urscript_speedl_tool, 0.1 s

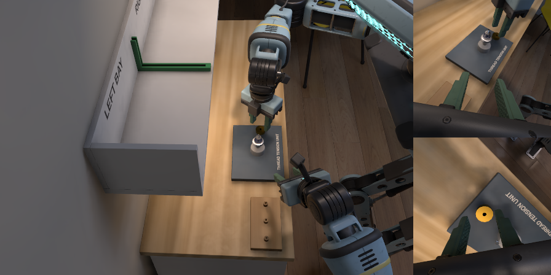R 104 963 808, 0 100 1, 77 0 -64, 41. L 150 889 570, -27 62 74, 94 1 33, 42. Base. Camera 1020, -5 78 62, 100 6 0

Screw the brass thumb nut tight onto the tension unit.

speedl(in_tool([0.000, 0.012, 0.062, 0.00, 0.00, 0.00]), a=5) # right
rq_move(161) # right
speedl(in_tool([0.000, 0.000, 0.000, 0.00, 0.00, 0.00]), a=5) # left
rq_move(159) # left
set_base([0.000, 0.000, 0.00])
